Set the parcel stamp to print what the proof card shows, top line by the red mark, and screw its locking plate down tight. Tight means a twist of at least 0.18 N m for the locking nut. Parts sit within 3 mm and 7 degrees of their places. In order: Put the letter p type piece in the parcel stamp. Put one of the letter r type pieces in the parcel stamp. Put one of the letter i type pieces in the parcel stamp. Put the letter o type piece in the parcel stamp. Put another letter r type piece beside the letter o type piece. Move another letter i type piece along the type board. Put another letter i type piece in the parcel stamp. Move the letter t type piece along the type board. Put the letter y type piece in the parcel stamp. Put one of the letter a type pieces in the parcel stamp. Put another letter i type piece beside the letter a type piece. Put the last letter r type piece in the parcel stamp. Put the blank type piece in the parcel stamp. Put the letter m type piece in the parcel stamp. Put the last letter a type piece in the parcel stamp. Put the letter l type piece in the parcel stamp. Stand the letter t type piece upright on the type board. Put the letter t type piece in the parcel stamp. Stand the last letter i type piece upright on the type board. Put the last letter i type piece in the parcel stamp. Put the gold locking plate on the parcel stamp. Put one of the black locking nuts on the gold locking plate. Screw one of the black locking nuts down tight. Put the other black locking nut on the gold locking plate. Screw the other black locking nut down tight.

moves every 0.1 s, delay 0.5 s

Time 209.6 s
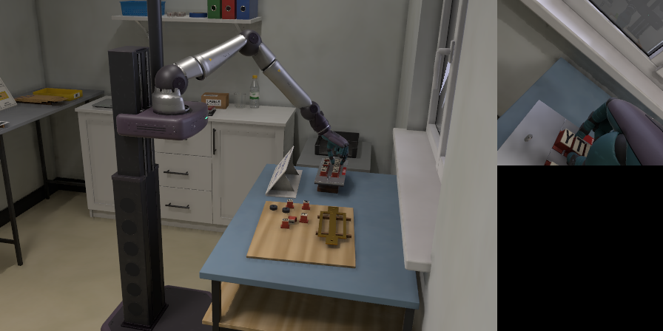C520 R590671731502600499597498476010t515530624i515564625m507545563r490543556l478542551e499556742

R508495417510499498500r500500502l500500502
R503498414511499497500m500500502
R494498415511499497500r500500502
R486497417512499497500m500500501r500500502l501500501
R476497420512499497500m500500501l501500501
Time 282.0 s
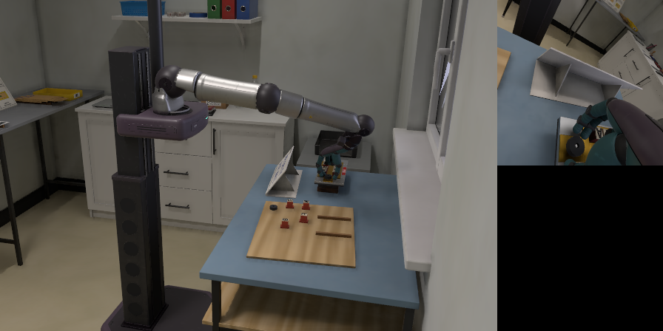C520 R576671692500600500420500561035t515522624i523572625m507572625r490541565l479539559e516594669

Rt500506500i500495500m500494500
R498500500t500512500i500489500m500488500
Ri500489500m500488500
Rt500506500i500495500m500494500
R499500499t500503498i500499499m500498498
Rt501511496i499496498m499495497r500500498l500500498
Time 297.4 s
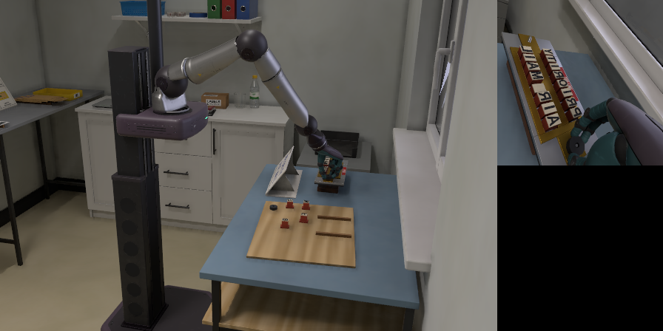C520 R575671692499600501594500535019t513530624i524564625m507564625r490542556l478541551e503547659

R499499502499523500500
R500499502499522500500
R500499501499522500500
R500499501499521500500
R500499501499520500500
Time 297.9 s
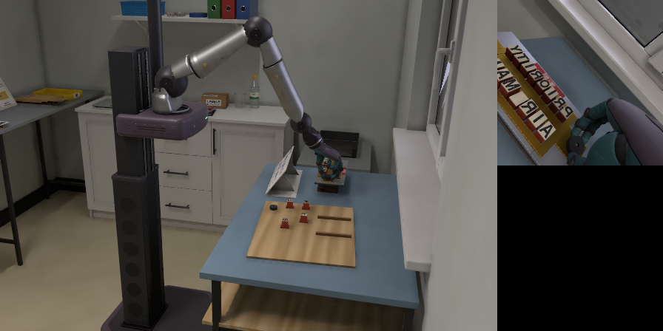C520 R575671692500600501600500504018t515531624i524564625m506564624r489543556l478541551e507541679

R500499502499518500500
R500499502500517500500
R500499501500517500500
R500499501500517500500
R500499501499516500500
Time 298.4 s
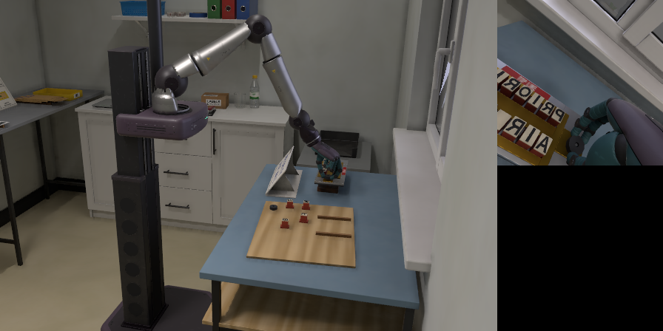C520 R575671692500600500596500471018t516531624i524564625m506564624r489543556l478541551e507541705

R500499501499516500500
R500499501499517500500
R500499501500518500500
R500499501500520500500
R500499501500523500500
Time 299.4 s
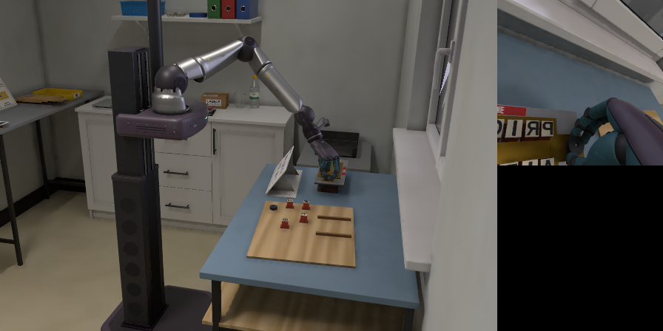C520 R575671692500600501568501426018t516530624i524564625m506563624r489543556l478541551e497564748

R500499500500553500500
R500499500500553501500
R500499500500552501500
R500499499500550501500t503514495i498490497m501495498
R499498499500549501500
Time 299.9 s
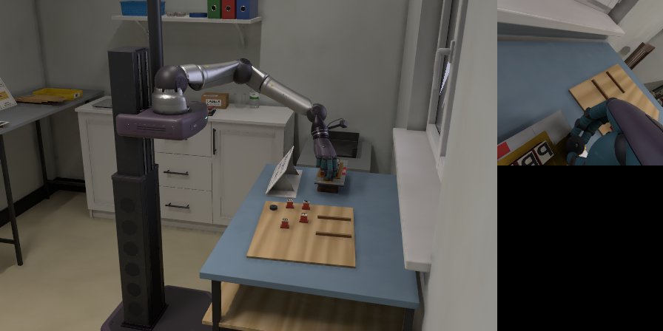C520 R575671692501600501514501401018t515531624i524564625m505564625r489543556l478541551e493586757

R499498499501547501500
R499498499501546500500
R499498499501537500500
R499498499501523500500
hold
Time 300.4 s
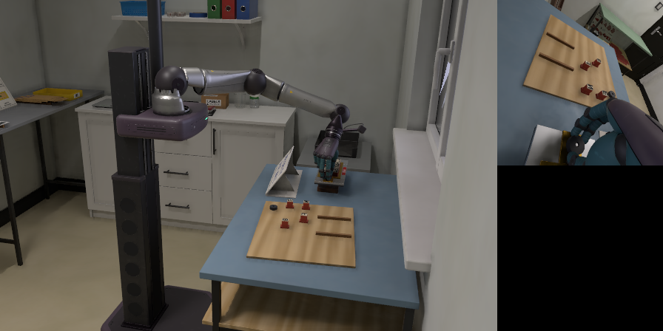C520 R575671692501600499436500423018t515531623i524565625m506564625r489543556l478541551e508594737

hold
hold
hold
Rt501507498i499495498m500497499
R498497499500497500500t499500500i500500501m500499500
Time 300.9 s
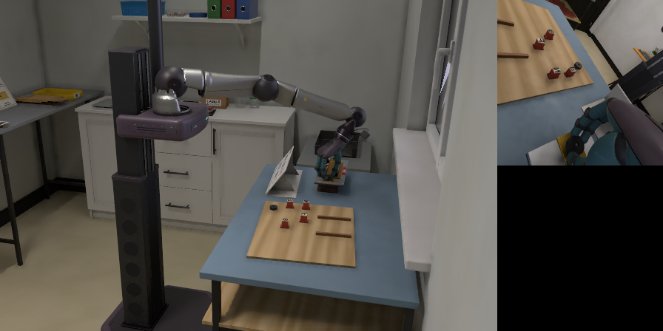C520 R576671692500600499408500460018t515531623i524565625m507564625r489543556l478541551e516596719

R498497499500482500500t500498500i500502500m500502500
R498498500500465500500t500496500i500504500m500504500e481498547
R498498500500451500500t500495500i500506499m500506500r500499502l500499501
R498498500500445500500t500494501m500506500r500499504l501497503
R498498499500441500500i499503500m500504500l501498505e459496565
R498498498499438500500r500499506
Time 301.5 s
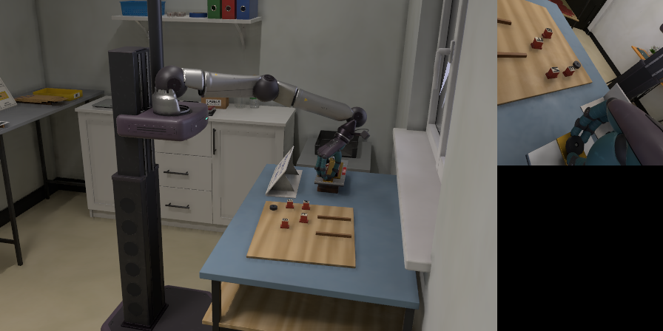C520 R576671692500600500410500456021t515529623i525566626m506565625r489543556l478541551e515595721

R498498498499436499500t500499500
R498498499499435499500r500499504l500500502
R497498499499436499500r500499503l500500502
R497499498498439499500r500500502e489448508
R497499498498449499500l501500502
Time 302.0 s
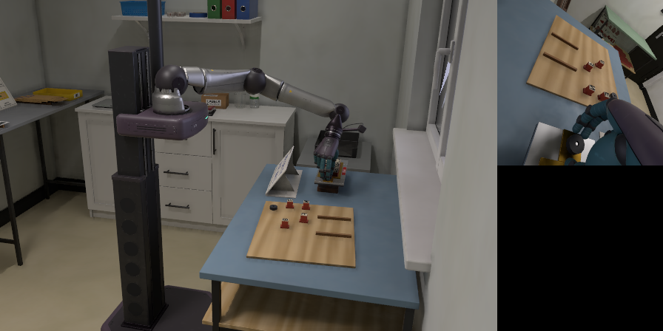C520 R576671693500600502468501405035t515522624i524572625m506572625r490541561l479539555e501593747

R497499498498460499500
R498499498499469499500
R498499499500474499500l500500501
R498499499500477499500
R499499500500479499500
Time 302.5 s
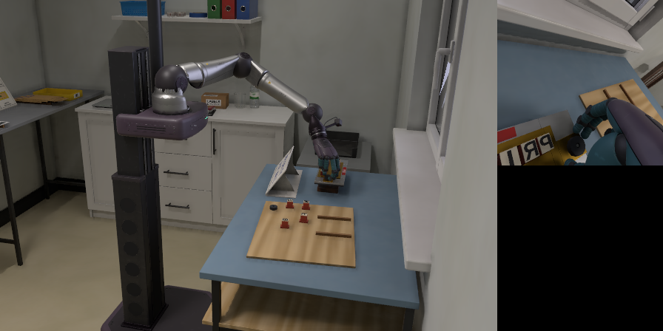C520 R575671692499600501549502413035t515522624i523572625m506572625r490540566l478539558e493580757

R499498500500480500500
R499498500501479500500
R500498499501479500500
R500498499501478499500
R500498500501477499500
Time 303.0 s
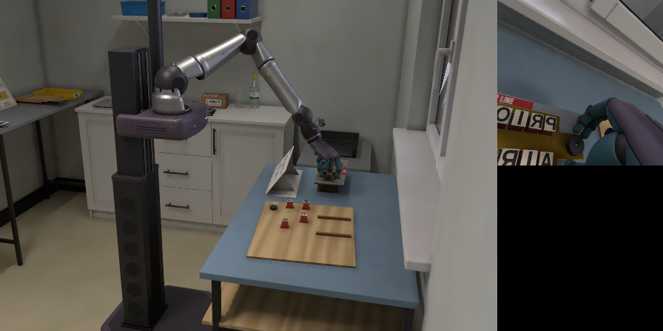C520 R575671692500600500582500442035t515522624i523572625m506572625r490541566l479539559e500556740

R499498500501475499500
R499498499501473500500
R499498499501472500500
R499499499501471500500
R499500499501471500500
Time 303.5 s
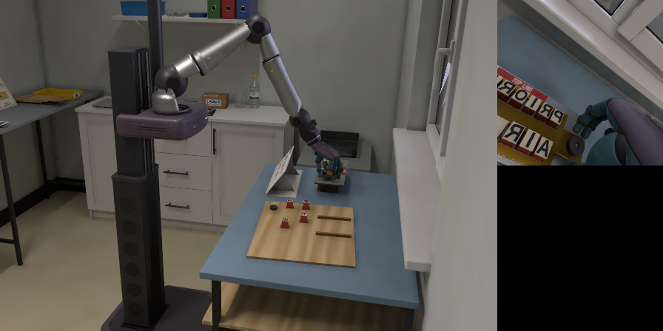C520 R575671692500600499596500473035t515522624i523572625m506572625r490541566l479539560e507541705

R499500498501472500500
R499500498501472500500
R498500498501472500500
R498500498501471500500
R499500498501470500500
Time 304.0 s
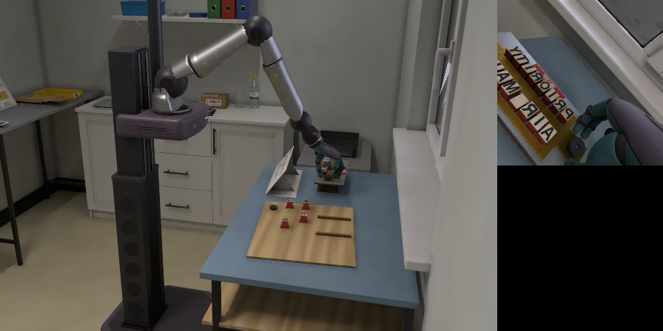C520 R575671692500600499599500510035t515522624i523572625m506572625r490541566l479539560e507541681

R499500499500467501500e484548448
R499500498500462501500
R499500499501456501500
R499500499501446500500
R499500499501437500500
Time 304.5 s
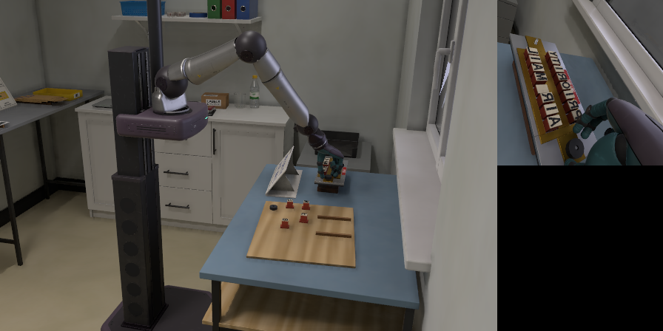C520 R575670692500600500584500554035t515522624i523572625m506572625r490541566l479539560e500554647

R498501501501430500500m500501501
R498502502500428501500m500502501
R498501503500430501500
R498499503500436501500
R496499503500455502500
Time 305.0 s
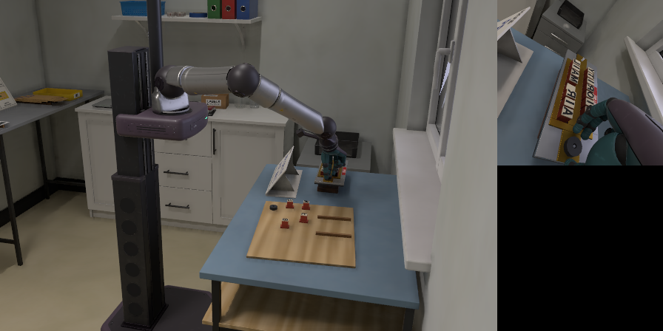C520 R576670691501600499530501595034t515522624i523572625m506570624r490541566l479539560e497578635

hold
hold
hold
hold
hold
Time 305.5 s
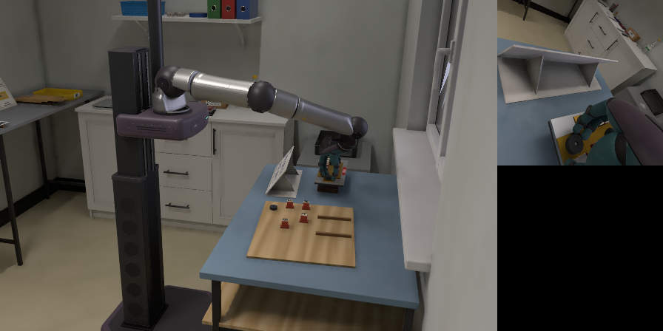C520 R576671691501600501444500583034t515522624i523572625m506571625r490541566l479539560e510590653

Rt500511500i500489500m500488500
R499500500
Rt500511500i500489500m500489500
Rt500502499i500500499m500500499
Rt501510496i499498498m500498497r500500498l500501498
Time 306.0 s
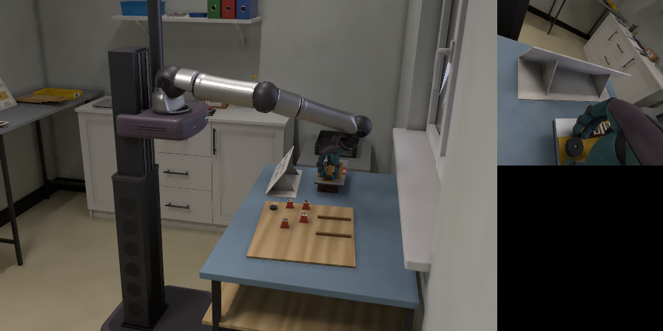C520 R576670692500600500434500576035t515522624i523572625m506572625r490541566l479539560e514592662

Rt501517494i498494497m500494496r500500497l501500497
Rl501501497
R498500500i499491498m500492497r500500497l501501497
R498500500500508500500r500500497
R498500500500524500500t501516495l500500498
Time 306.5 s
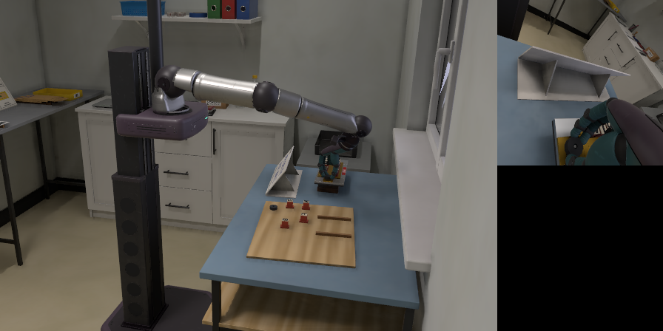C520 R576671692500600500435500576021t515529624i524565625m506564625r490541566l479539559e514592662

R498500500500540500500r500500497l500500498
R498499500500551499500
R498500500500557499500t502516495r500501497l500501498
R498499500501561499500e465474450
R498499500501561499500
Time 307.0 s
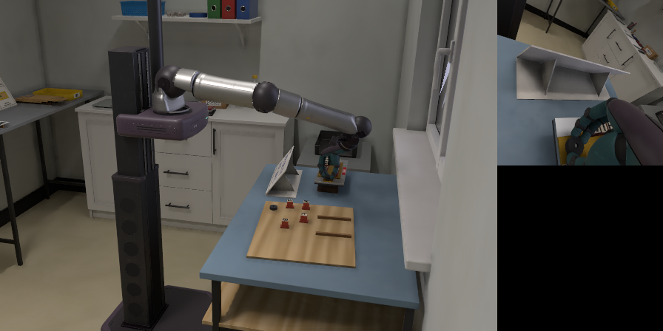C520 R576671692500600500442500581018t515530624i524564625m507563624r490541561l479540555e513591659

R498499500501559499500t503517495r500501498l500501498
R498500500501553499500
R498500501501546499500
R498500501501538500500
R499500501500532500500
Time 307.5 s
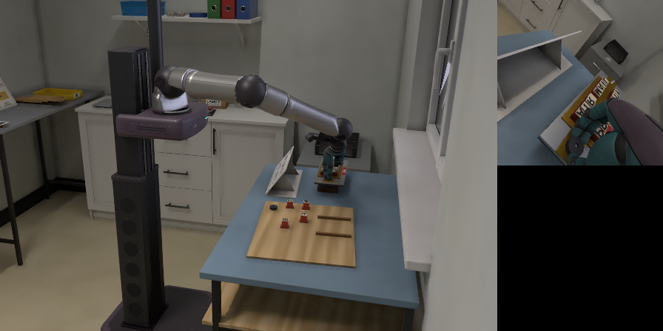C520 R576671692500600499511501599018t514530624i524564625m507563624r490541558l478541552e502583640

R499500501500528500500
R499500501499525500500t505517495r500501500
R499500501499524500500
R499500501499523500500
R499500501499522500500
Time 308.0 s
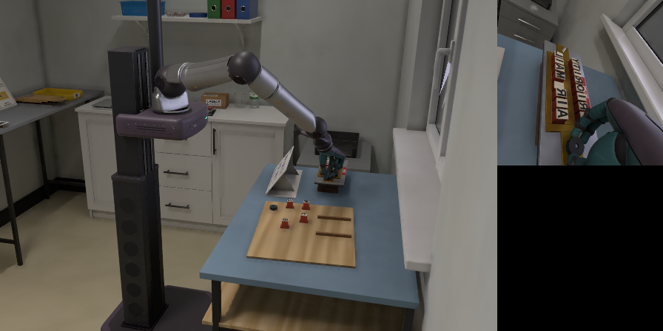C520 R575671692500600501576500565018t513530624i524563625m507563625r490542556l478542551e498561640

R499500501499522500500
R499500501499522500500
R499500501499522500500t506516495
R499500501499523500500
R499500501499523500500
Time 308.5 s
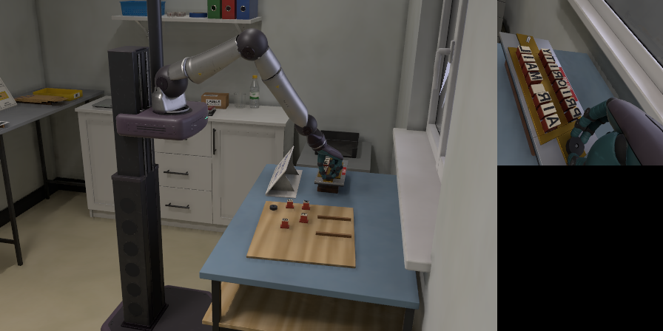C520 R575671692500600501594500533018t514530624i524564625m507564625r490543556l478542550e503547660

R499499502499523500500
R499499502499522500500
R499500502499521500500
R500500502499520500500
R500500502500519501500t502516495i498491497m499493498
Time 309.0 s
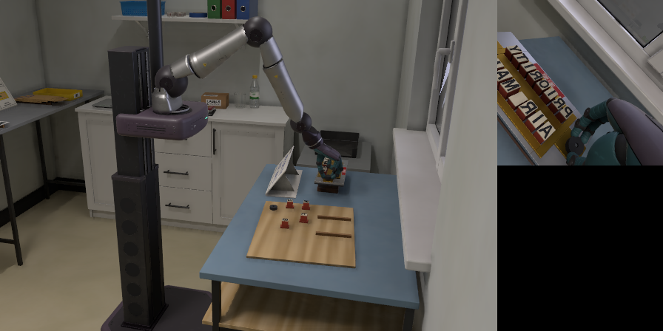C520 R575671691500600501600500504018t516531624i524564625m507564625r490543556l478542550e507541678

R500499502500518501500
R500500502500517500500
R499500502499516500500
R499500501499516500500
R500500501499516500500
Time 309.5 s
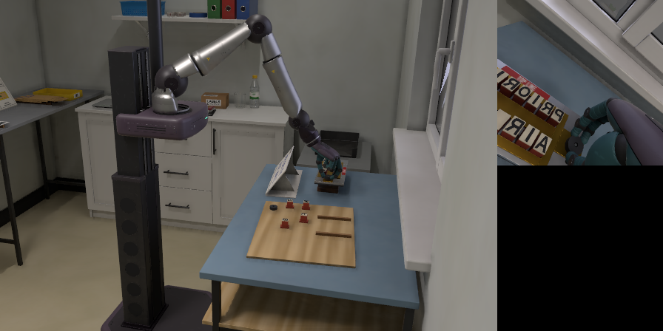C520 R575671691500600500596500471018t517531624i524565625m507563625r490543556l478542550e507541703

R500500501500516500500
R500499501500516500500t501516495m500494498
R500499501500517500500
R500499502500519500500
R500499501500522500500
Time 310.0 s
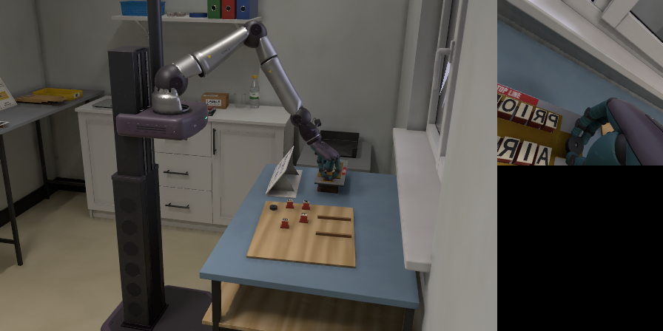C520 R575671692500600500585500448018t517531624i524565625m506563625r490543556l478542550e504548727

R500499501500526500500
R499499501499524500500
R499499501499516500500
hold
hold
